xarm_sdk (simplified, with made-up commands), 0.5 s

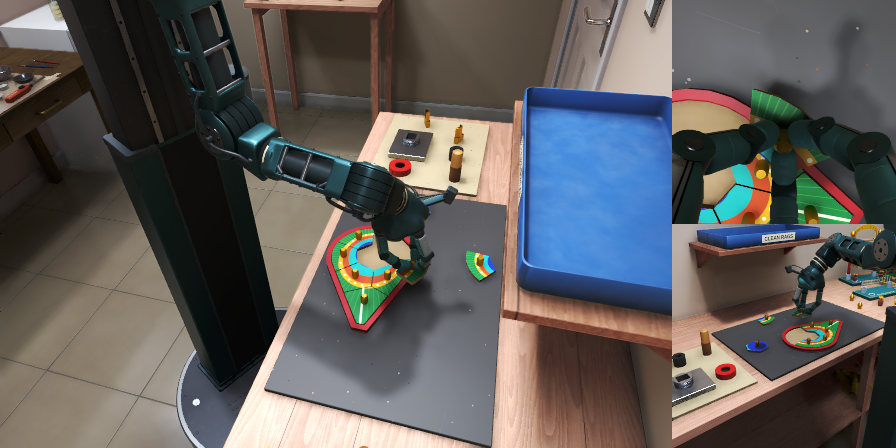R 385 167 81, 18 17 -97, 42 -90 -8, 9, tips 0 -13 152, 10 6 152, -11 7 152. Base. Camera 763 -339 723, -57 49 -66, 69 72 -6
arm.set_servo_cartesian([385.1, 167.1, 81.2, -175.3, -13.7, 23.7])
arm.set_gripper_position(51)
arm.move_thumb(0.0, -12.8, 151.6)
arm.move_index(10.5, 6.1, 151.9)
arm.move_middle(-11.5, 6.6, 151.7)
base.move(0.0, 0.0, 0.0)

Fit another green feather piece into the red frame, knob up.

arm.set_servo_cartesian([328.2, 202.0, 61.7, -169.8, -7.7, 46.2])
arm.set_gripper_position(0)
arm.move_thumb(0.0, -2.4, 145.8)
arm.move_index(-4.6, -2.4, 142.3)
arm.move_middle(3.3, -1.9, 142.9)
